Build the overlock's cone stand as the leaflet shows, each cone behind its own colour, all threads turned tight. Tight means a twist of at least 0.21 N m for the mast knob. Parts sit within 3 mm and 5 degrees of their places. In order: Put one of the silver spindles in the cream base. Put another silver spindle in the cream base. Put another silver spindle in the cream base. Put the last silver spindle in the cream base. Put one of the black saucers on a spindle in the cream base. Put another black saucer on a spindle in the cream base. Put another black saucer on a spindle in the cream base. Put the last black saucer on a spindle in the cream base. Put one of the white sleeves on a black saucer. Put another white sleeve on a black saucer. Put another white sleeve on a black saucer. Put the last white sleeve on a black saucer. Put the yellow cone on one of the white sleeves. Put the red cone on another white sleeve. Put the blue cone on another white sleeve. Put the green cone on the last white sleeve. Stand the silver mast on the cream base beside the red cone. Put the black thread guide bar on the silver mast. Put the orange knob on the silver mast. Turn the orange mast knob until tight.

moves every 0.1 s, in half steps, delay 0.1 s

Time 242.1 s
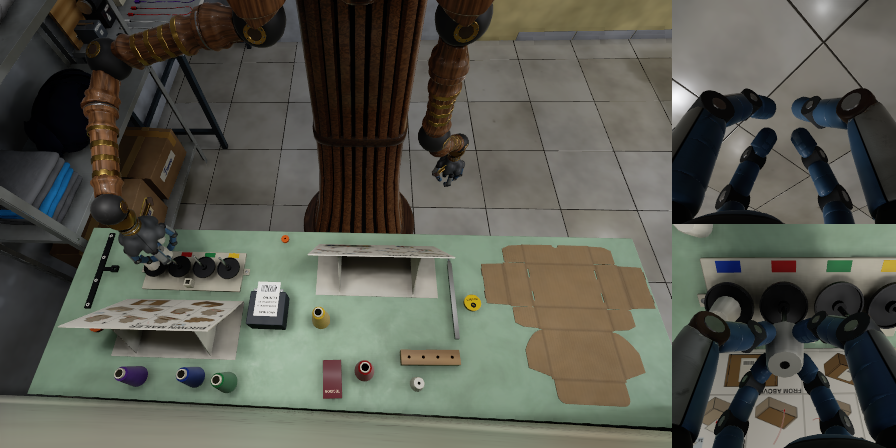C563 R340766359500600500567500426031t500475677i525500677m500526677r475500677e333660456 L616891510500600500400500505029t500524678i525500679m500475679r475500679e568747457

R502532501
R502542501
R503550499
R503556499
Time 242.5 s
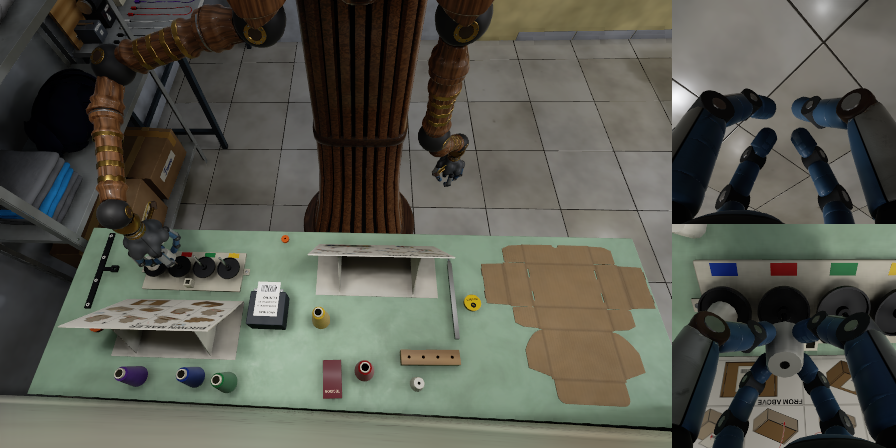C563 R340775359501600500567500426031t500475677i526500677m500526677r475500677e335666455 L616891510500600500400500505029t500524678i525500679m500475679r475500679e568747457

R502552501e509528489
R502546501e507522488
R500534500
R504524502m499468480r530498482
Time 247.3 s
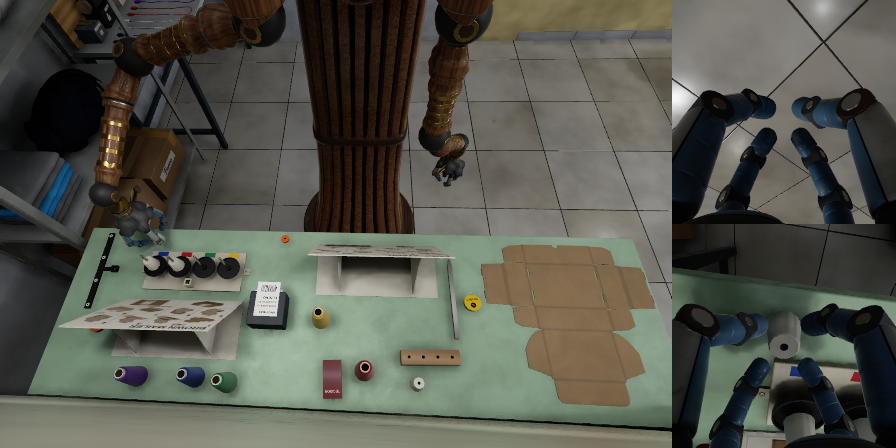C563 R309797390501600500577499436051t500465679i536500679m500536679r464500678e339674474 L616891511500600500400500505029t500524678i525500679m500475679r475500679e569746457

R502518501
hold
hold
hold
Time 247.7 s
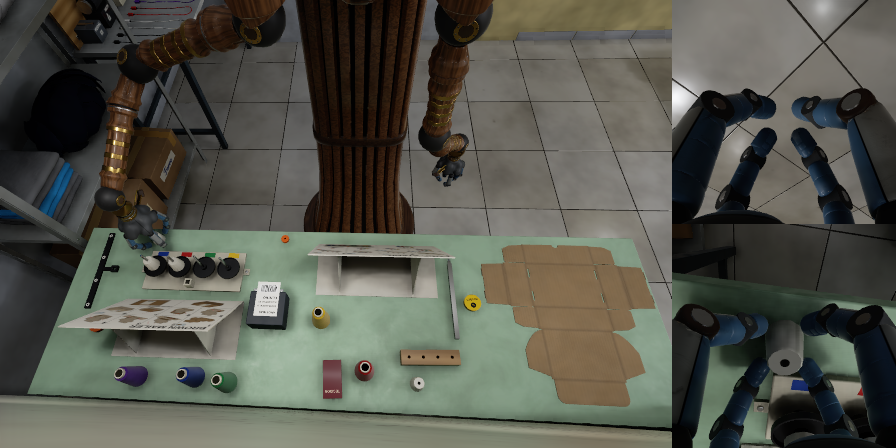C563 R309801390501600500577500436051t500465679i536500679m500536679r464500678e340676473 L616891511500600500400500505029t500524678i525500679m500475679r475500679e569746457

R502498501t500503500i498500500m500498500r502500500
Rt500508500i492500500m500492500r507500500
Rt500511500i489500500m500489500r511500500
Rt500501500i498500500m500499500r502500500
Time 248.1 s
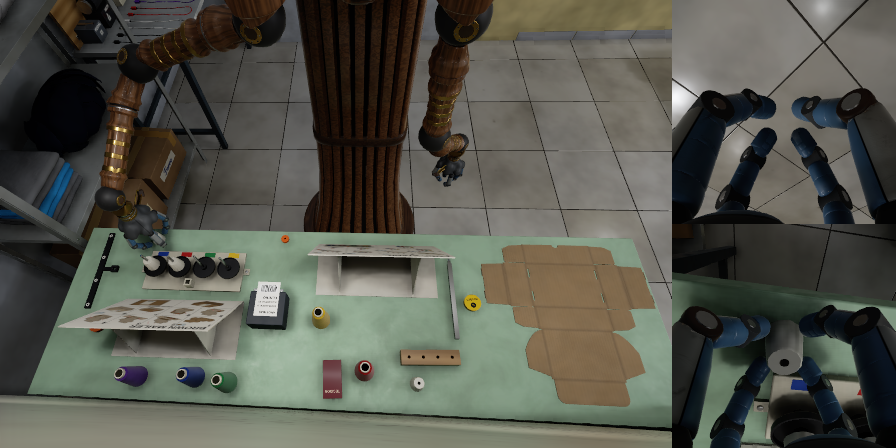C563 R309801390501600500577500436039t500472679i530500679m500530679r469500679e340676473 L616891511500600500400500505029t500524678i525500679m500475679r475500679e569746457

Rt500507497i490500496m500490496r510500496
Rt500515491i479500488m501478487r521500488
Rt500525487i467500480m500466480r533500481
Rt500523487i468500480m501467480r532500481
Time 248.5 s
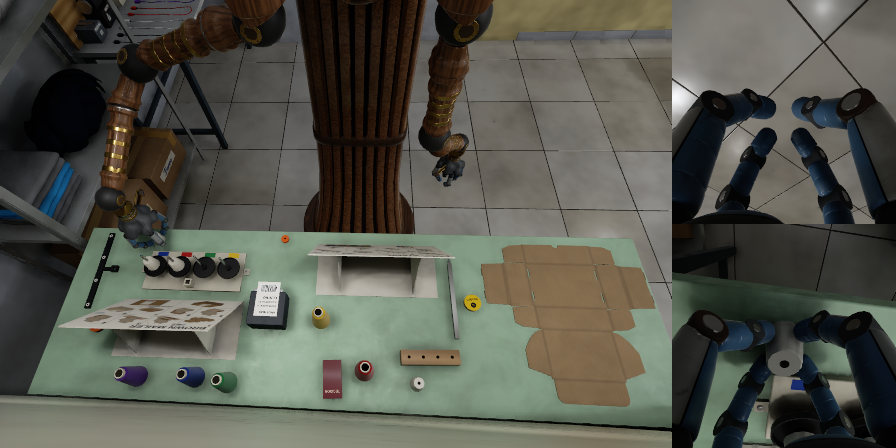C563 R309801390501600500577500436033t500475677i526500677m499527677r474500677e340676473 L616891511500600500400500505029t500524678i525500679m500475679r475500679e569746457

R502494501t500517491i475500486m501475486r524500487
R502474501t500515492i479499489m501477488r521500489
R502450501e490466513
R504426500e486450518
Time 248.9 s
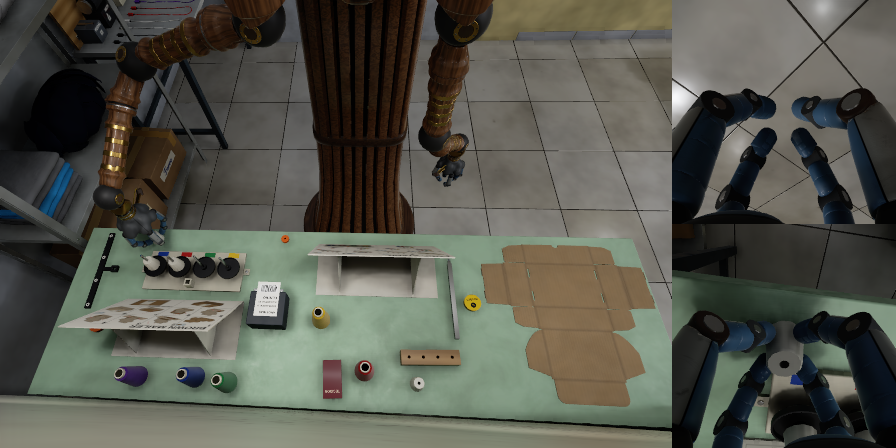C563 R309795390500600500577500436031t500475677i525500677m499525677r475500677e338672475 L616891511500600500400500505029t500524678i525500679m500475679r475500679e569746457

R511410496t500516492i478500488m501477488r522501488e487446520
R527408483500502500500t500518490i474500485m501474485r525501485e488450512
R546416470500504500500t500521489i471500483m501471483r528501483e488456501
R562434458501504498500t500522487i470500481m501469481r530501481
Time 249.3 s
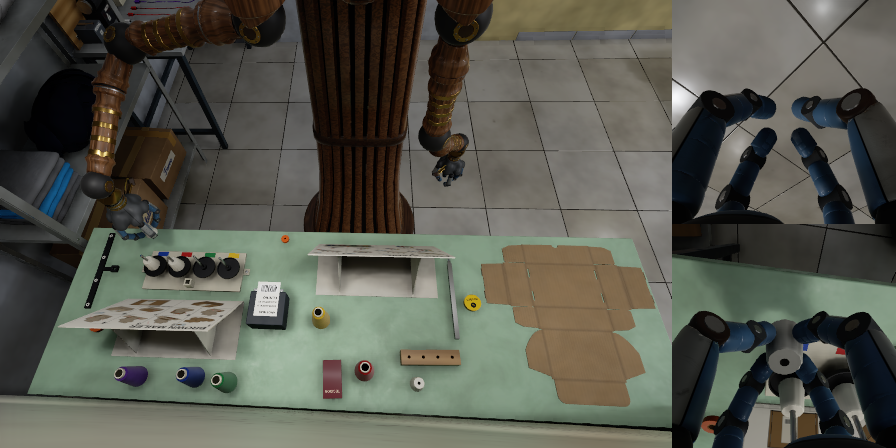C563 R313778387499600500576500435031t500475677i525500677m500525677r475500677e336663478 L616891511500600500400500505029t500524678i525500679m500475679r475500679e569746457

R575450450501504498500
R581458446501506498500r529500482
R581458446501506498500
R581460446501506498500e492490455
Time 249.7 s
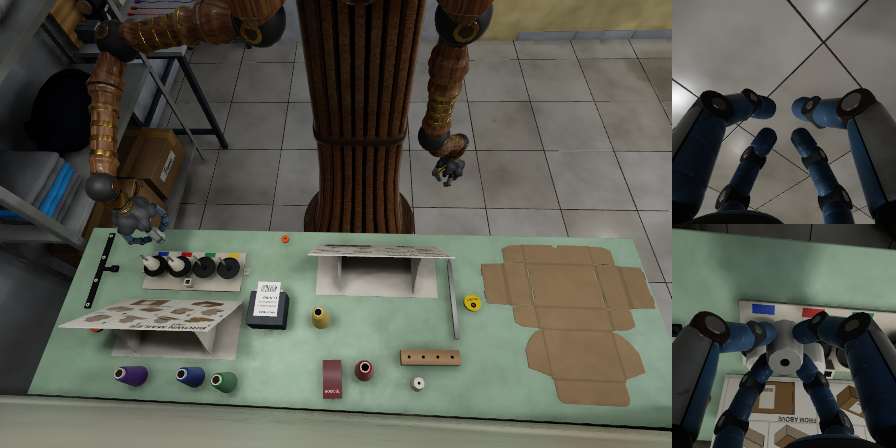C563 R331766375500600500573500431030t500476677i525500677m500525677r475500677e334658472 L616891510500600500400500505029t500524678i525500679m500475679r475500679e568747457

R583462445500506500500e492490448
R583468445500504500500e494496449
R585474446499504497500e497504442
R582480449499506497500
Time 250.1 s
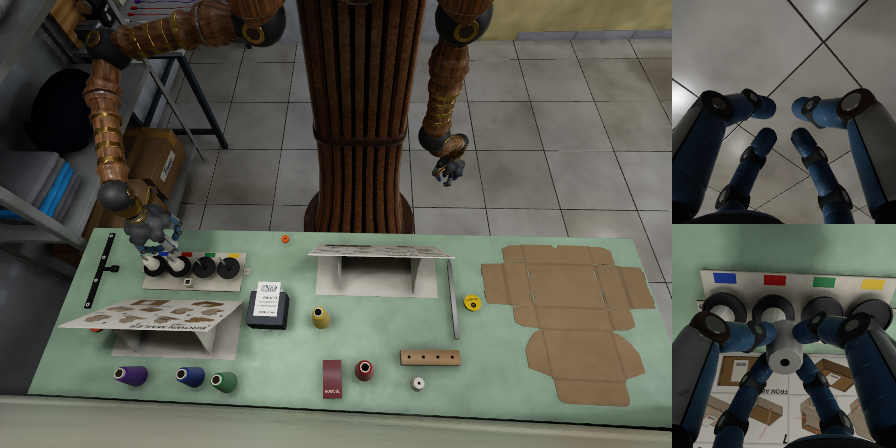C563 R347760364499600500570500429030t500476677i525500677m500525677r475500677e333656463 L616891511500600500400500505029t500524678i525500679m500475679r475500679e569746457

R573482453500506500500
R555486465
R536490479
R517494490499502497500t500519489i473500484m500472483r526500484
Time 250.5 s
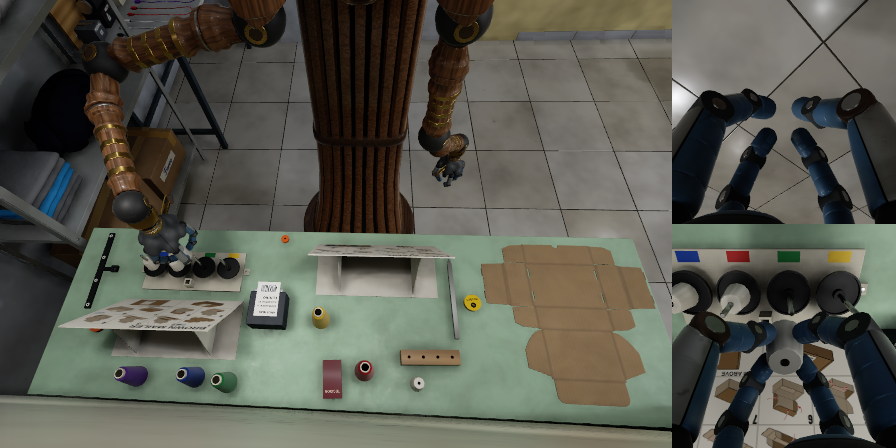C563 R362757354500600500568501426030t500476677i525500677m500525677r475500677e333658450 L616891510500600500400500506029t500524678i525500679m500475679r475500679e568747457

R507496499t500514492i479500489m500479488r520500489
hold
hold
R501508512r520501489
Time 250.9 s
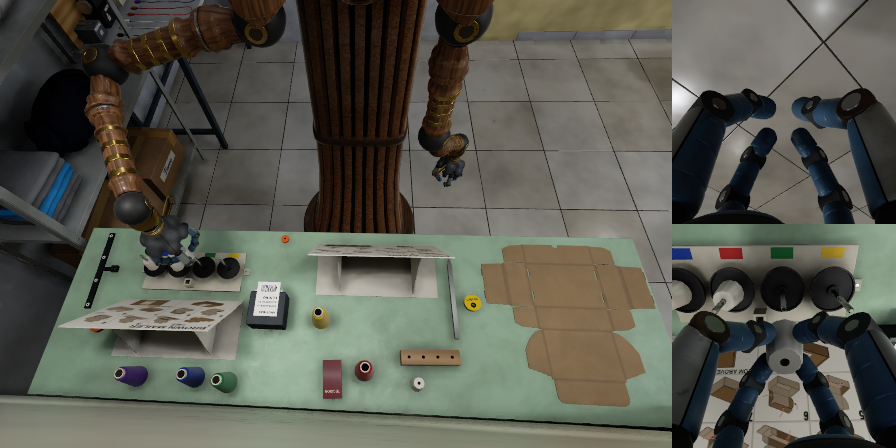C563 R363756354501600500567500426031t500475677i525500677m500526677r475500677e333659450 L616891511500600500400500505029t500524678i525500679m500475679r475500679e568747457

R502518521
R503524523
R505524519
R504522511e501506503
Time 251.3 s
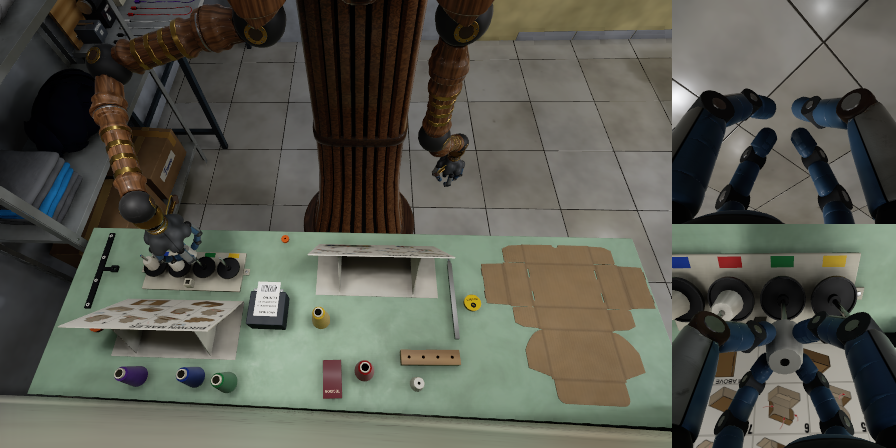C563 R363762358501600500567499426031t500475677i525500677m500526677r475500677e334661453 L616891511500600500400500505029t500524678i525500679m500475679r475500679e568747457

R502518505
R501510503
hold
hold
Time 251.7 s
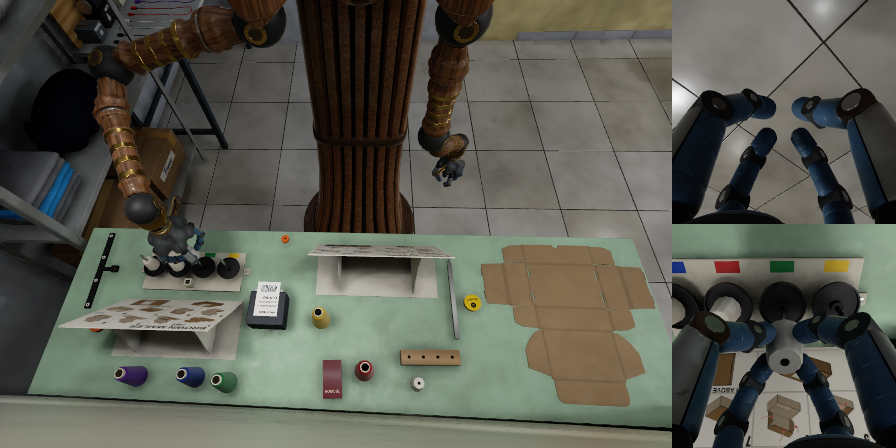C563 R363765358501600500567500426031t500475677i525500677m500526677r475500677e334662453 L616891510500600500400500505029t500524678i525500679m500475679r475500679e568747457

hold
R501508503
R502520501
R502532501
R502542501
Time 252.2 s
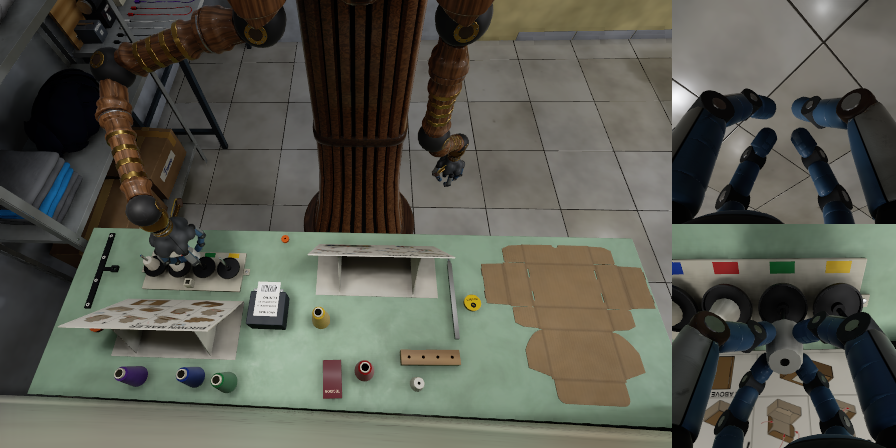C563 R363769358501600500567499426031t500475677i525500677m500526677r475500677e334665453 L616891510500600500400500505029t500524678i525500679m500475679r475500679e568747457

R500552500499500502500
R500556500t500516491i477500487m500477487r521501488
R501552498t500519489i474500485m500474485r524501486
R502546501t500521487i471500482m500471482r528501483
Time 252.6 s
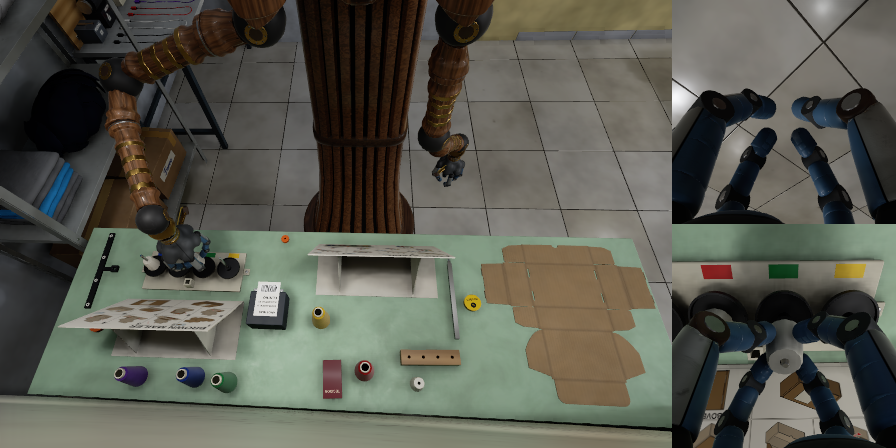C563 R362781358501600500567500426031t500476677i525500677m500526677r475500677e337672451 L616891510500600500400500505029t500524678i525500679m500475679r475500679e568747457

R500536500t500522487i470500481m500469481r529501482e506514492
R501524503
R503512503r529500482
R504502502t500519489i473500484m500472484r526500485
